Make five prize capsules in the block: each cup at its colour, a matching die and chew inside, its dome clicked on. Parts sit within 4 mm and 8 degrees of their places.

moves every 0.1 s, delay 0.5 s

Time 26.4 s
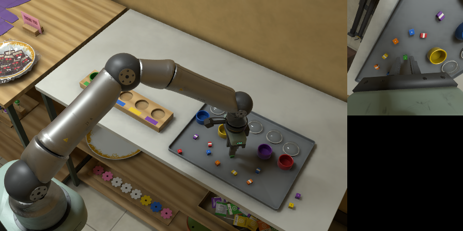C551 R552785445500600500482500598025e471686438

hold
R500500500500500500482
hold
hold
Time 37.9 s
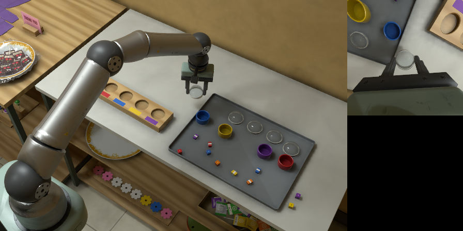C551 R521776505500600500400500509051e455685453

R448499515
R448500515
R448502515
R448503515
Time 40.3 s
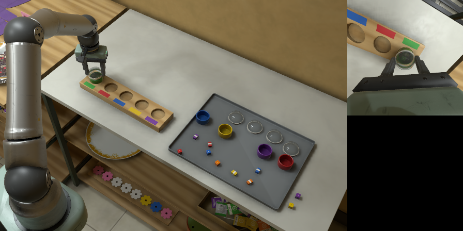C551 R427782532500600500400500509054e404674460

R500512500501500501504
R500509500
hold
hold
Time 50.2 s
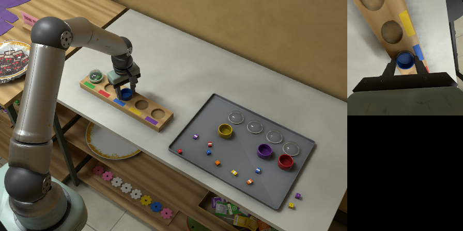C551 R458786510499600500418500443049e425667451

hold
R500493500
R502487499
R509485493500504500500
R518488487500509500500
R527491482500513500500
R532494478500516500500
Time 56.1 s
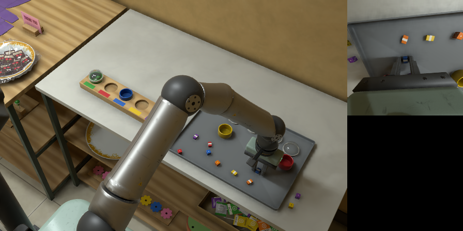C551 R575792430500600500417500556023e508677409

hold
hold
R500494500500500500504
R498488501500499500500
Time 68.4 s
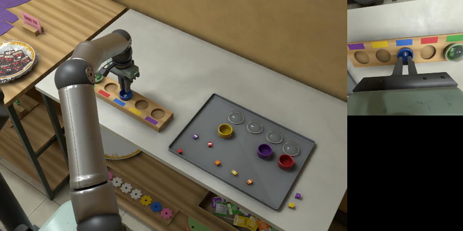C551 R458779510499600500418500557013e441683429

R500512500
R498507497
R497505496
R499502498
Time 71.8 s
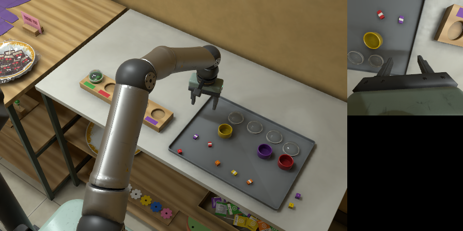C551 R536777488500600500404500529068e483680426

R545505488500494499500
R539506489500494500500
R529507491500495500500
R518508495500497500500
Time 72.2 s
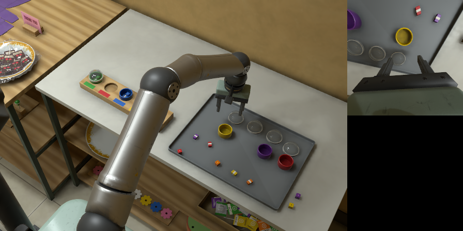C551 R556779483500600500402500521068e494685425

R507504499501498500500
R502501500
hold
hold
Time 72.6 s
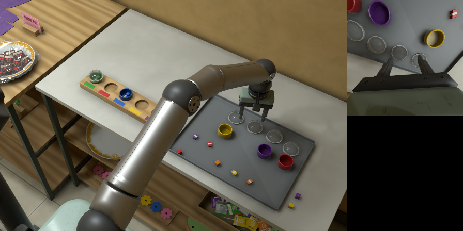C551 R576782477500600500401500511068e510695422

R500509500e497505505
R500518500e499509506
R500522500499500500500
R500519500
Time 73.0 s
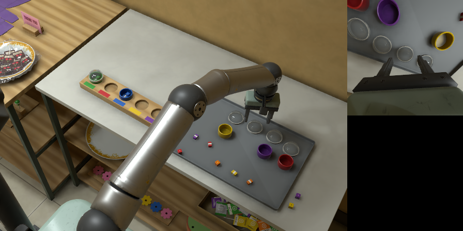C551 R578783477500600501400500509068e511697422

R500513500
R500508500
R500503500
hold
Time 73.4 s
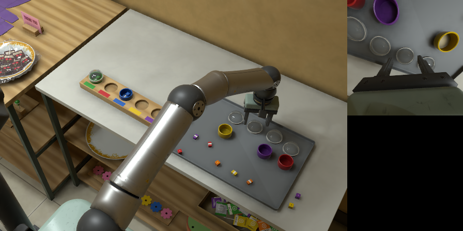C551 R578789477500600500400500509068e511700423

R500499500500500500479
hold
R500500500
hold
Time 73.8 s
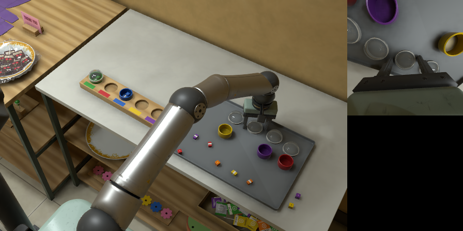C551 R578793477500600500400500509068e512702424

hold
R500500500500500500493
R500500500500500500504
hold
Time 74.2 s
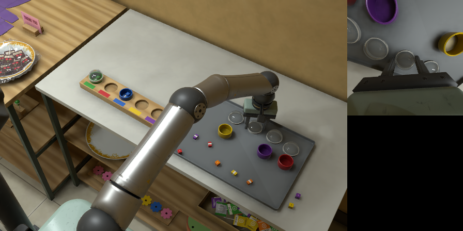C551 R578793477500600500400500509052e512702424

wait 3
R500494500
R500487500
R498476500
R496466501
R490457503
R483455505500500500500
R473458507
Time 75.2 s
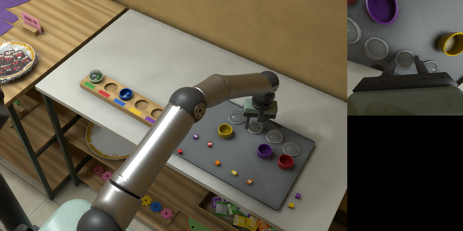C551 R578791477500600500400500509051e512700423

R466463509
R460471512
R456478513
R452485513
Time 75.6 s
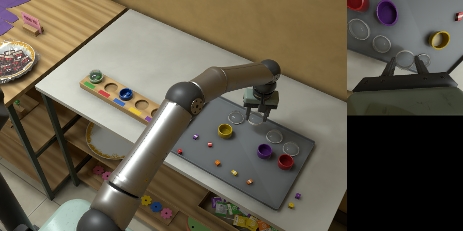C551 R575775478500600500400500509051e507690421

R451490513e467484501
R451495514
R450499515
R450502514
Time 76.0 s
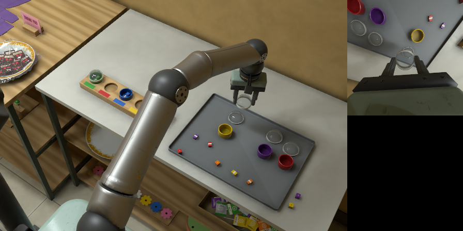C551 R559760482500600500400500509051e495679420

R450504514
R451506515
R451508514
R451510514
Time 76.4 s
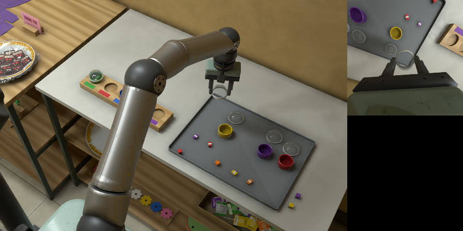C551 R537757488500600500400500509051e481672420

R451511513
R451513514
R452515514e475507507
R453516513
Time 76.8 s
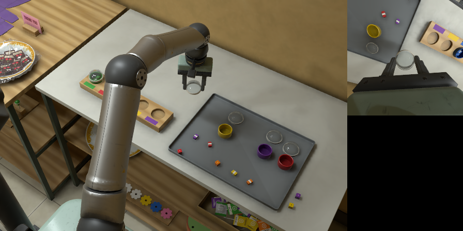C551 R518758494500600500400500509051e473670421

R452516513
R453518513
R454519513
R459519512
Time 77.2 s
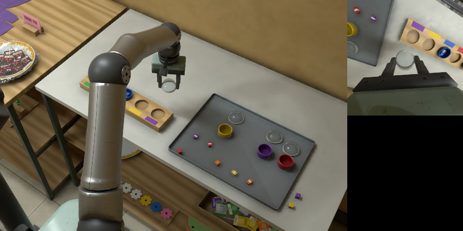C551 R494764500500600500400500509051e460672423

R465518511
R475515507
R485511504
R493506502
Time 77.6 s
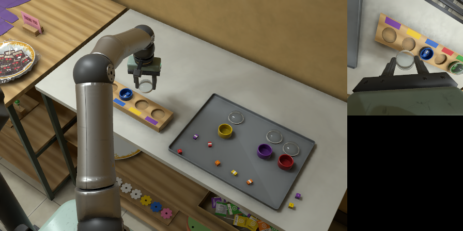C551 R475771505500600500400500509051e453675426

hold
R500500500500500500504
hold
R501500500500500500504
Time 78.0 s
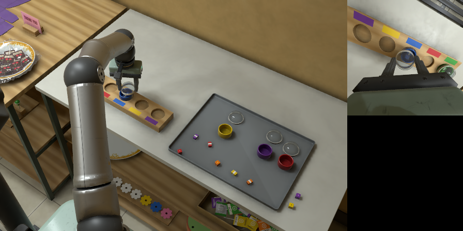C551 R460779510500600500400500509051e447681429

hold
hold
hold
R500505500
R499509501500500500504
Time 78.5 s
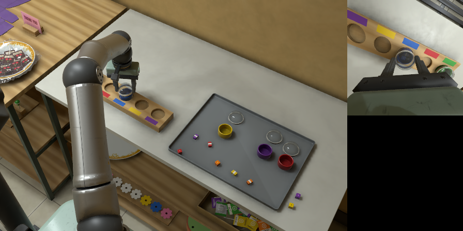C551 R458780510500600500400500509054e446682430

R499510501
R500508500
R500507500
R500510501
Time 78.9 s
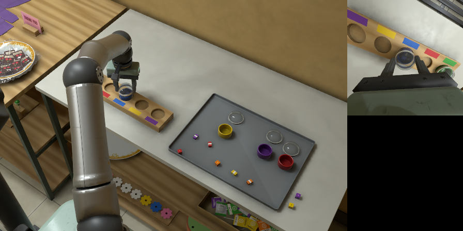C551 R458781510500600500400500509054e446682430

R500511500
R500510500
hold
hold
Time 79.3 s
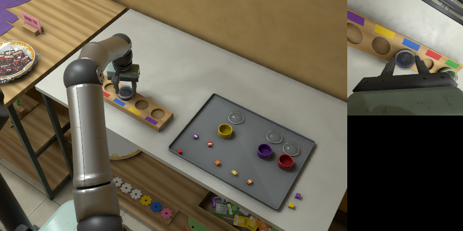C551 R458783510500600500400500509054e446684431

R500502500
R500496500
R500495500
hold
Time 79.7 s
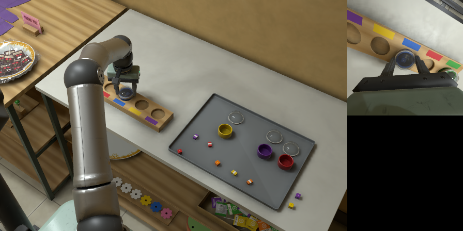C551 R458785510500600501400499509054e446684431

hold
hold
R500502500
R500505500500500500510
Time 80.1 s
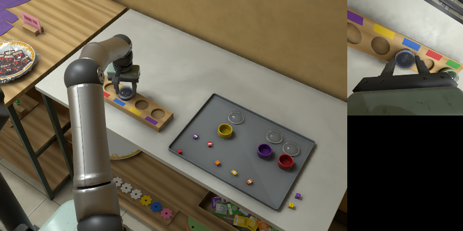C551 R458783511500600500400500509054e446684431

hold
hold
R500501500
hold
hold
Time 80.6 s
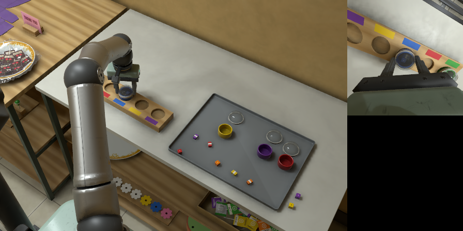C551 R458784511500600500400500509054e446684431

hold
R500492500e496497497
R500483500
R501472499
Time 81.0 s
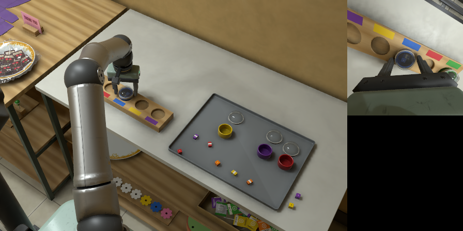C551 R458785511500600500400500509064e446684431

R504464499
R509457496
R516454493
R525457488
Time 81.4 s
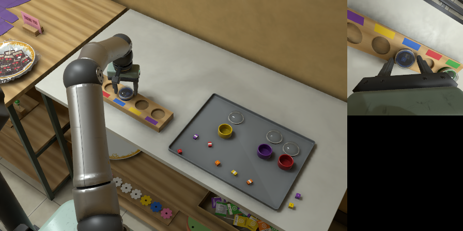C551 R458782511500600500400500509064e445684431

R533464485500500500497
R541476482
R545486480
R547495479e516490491
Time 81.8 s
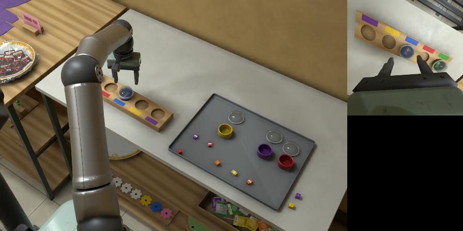C551 R461766509500600500400500509064e447677426

R548501479
R548507479
R548511479
R546515479
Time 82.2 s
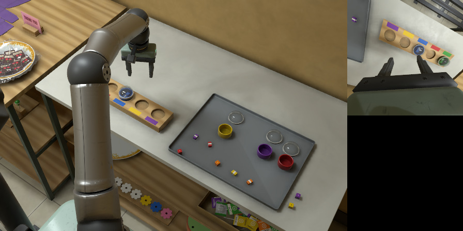C551 R479752501500600501400500509064e455666418

R545517480
R545519480
R545521480
R544522480e520509505
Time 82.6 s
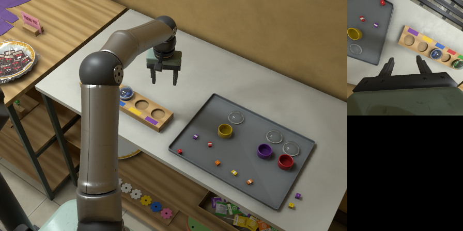C551 R500754492500600500400500509061e464664415

R544523481
R542526481
R541527482
R536526484
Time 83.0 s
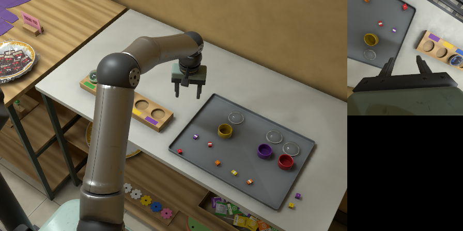C551 R520762483500600500400500509061e474666416

R531524486
R522519490
R513514495
R505508498
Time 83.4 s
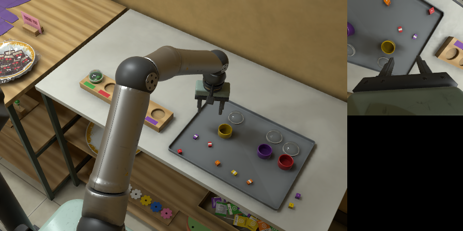C551 R539773475500600500400500509061e484671418

hold
hold
hold
R500506500
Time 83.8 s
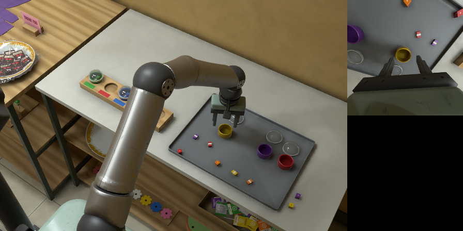C551 R549782470500600500400500509061e491675419

R500512500
R500514500
R500513499
R500509500
R500505500
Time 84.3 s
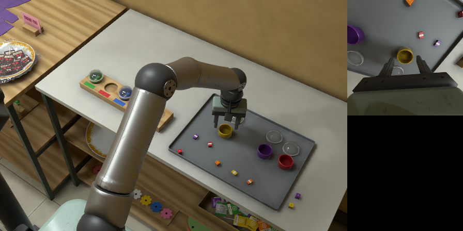C551 R550783470500600500400500509061e492677420

hold
hold
R500500500500500500479
hold
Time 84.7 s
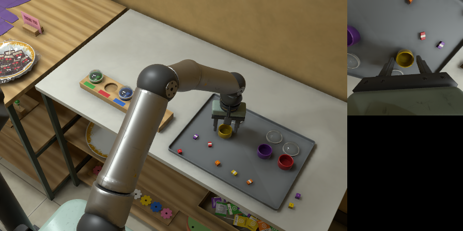C551 R550788470500600500400500509061e493679421

hold
hold
hold
hold
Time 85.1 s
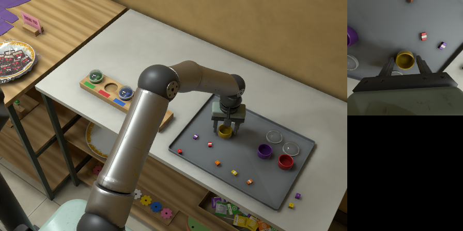C551 R550790470500600500400500509061e493679421

R500494500500500500504
R498488501
R486485506
R472485511
R459487516e470489503
R452489518
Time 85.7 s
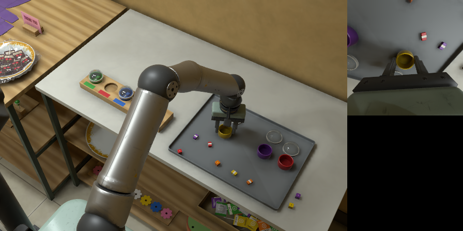C551 R550789470500600500400500509049e493679421

R449492520499500500500
R449493520
R449495520
R449495519
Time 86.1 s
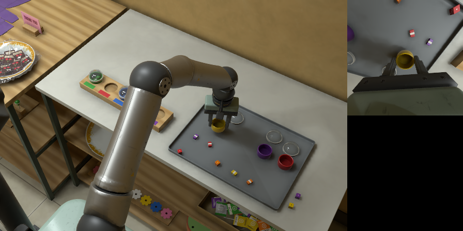C551 R539782474500600501400500509049e485674420

R449496519
R448497520
R448499520e472503504
R449500520e472505505
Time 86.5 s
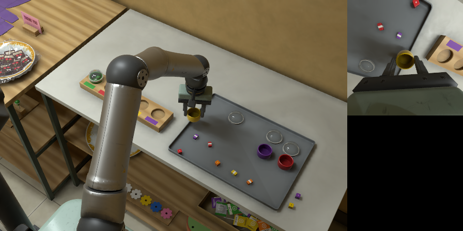C551 R516779483500600500400500509049e472671421

R454501518
R461503515
R471506511
R482507507
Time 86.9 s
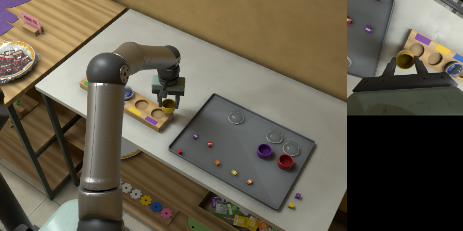C551 R496778491500600500400500509049e464671422

R492504503
R498502501
hold
R500500500
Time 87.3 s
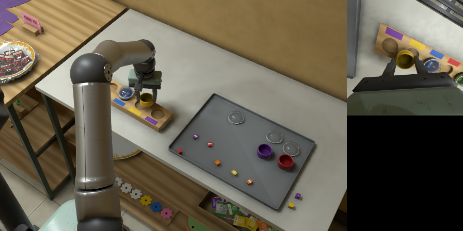C551 R477779498500600499400500509049e453673424

R500500500
R500504500
R500509500
R500512499
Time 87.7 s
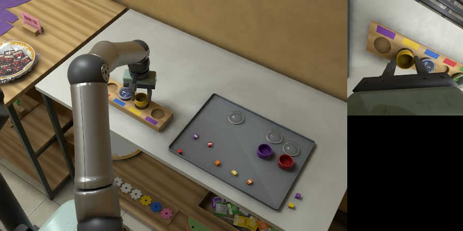C551 R474781499500600500400500509049e451675425

R501512500
R501509500
R500505500500500500510
R500502500501500500509
hold
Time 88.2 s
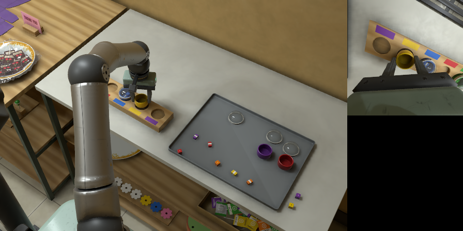C551 R473783499500600500400500509049e451676426

R500500500
hold
hold
hold
